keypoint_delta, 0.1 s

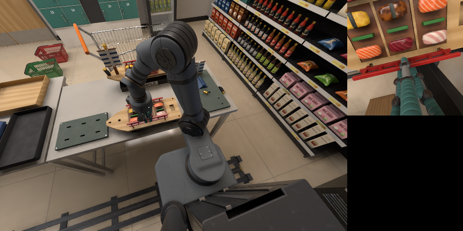R -149 626 361, 0 100 0, 69 0 72, 16. Base. Camera 727, 0 85 53, 100 0 0

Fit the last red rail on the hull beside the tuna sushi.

R499502500508500511486501488 B500500500
